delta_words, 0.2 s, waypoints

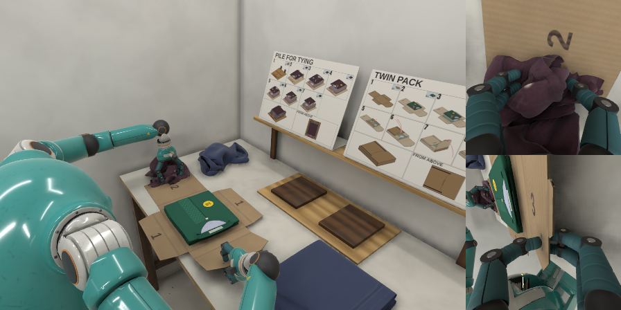R -28 714 660, -42 63 65, 35 77 -53, 0, tips 0 -11 130, 12 5 132, -12 5 132. L -292 732 1193, 9 99 -5, -78 4 -63, 73, tips 0 46 146, 12 -44 147, -12 -44 147. Base. Camera 757, 0 47 89, 100 1 0

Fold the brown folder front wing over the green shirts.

R right 2 near 2 tipaway 0 open 1t500516487i500486490m500486490 L left 1 up 5 tipaway 1 cw 1 close 3t500497500i500500500m500500500 B500500500
